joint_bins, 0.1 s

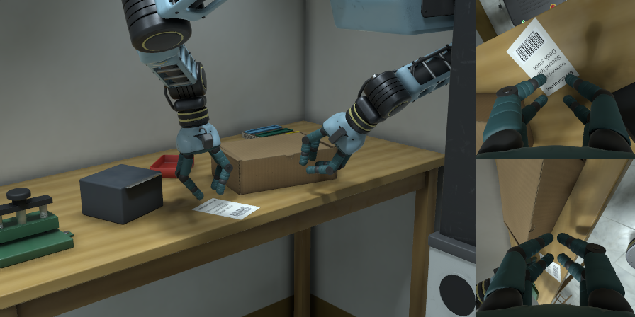R joints 28 46 -89 115 -17 -57 -98, 389 -87 872, 67 23 -71, -67 -23 -71, 4, tips 19 -11 131, 19 10 131, -19 10 131, -19 -11 131. L joints 61 21 -96 62 82 -64 -66, 483 113 835, -11 -10 -99, 30 95 -13, 26, tips 19 21 131, 19 -21 131, -19 -21 131, -19 21 131. Torso joints 843. Base. Camera -599 816 1274, 78 -56 -28, -59 -81 -2

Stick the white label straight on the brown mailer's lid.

128 128 128 128 128 128 128 11 128 128 128 128 128 128 128 128 128 128 128 128 128 128 128 129 124 129 144 59 128 128 128 128 128 128 128 128 128 128 128 128 128 128 128 128
